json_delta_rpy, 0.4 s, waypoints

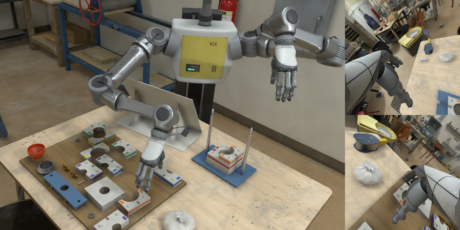R 710 -212 124, 0 1 -100, 88 -47 0, 104, tips 8 -13 132, 25 115 134, 7 115 134, -11 116 130. L 621 194 463, 0 0 -100, -100 0 0, 104, tips 9 10 133, 25 -112 135, 6 -113 135, -11 -113 131. Base. Camera 1613 -204 953, -85 4 -52, 2 100 6

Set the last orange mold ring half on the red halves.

{"right": {"position": {"x": 36.6, "y": -57.0, "z": -48.4}, "rotation": {"roll": -0.9, "pitch": 0.4, "yaw": -20.2}, "thumb": {"thumb_x": -0.1, "thumb_y": -0.1, "thumb_z": 0.3}, "index": {"index_x": 0.5, "index_y": 0.1, "index_z": 0.0}, "middle": {"middle_x": 0.0, "middle_y": 0.2, "middle_z": 0.0}, "ring": {"ring_x": 0.0, "ring_y": -0.5, "ring_z": 0.2}}, "left": {"position": {"x": 0.2, "y": 0.0, "z": -0.1}, "rotation": {"roll": 0.1, "pitch": 0.0, "yaw": 0.0}}}
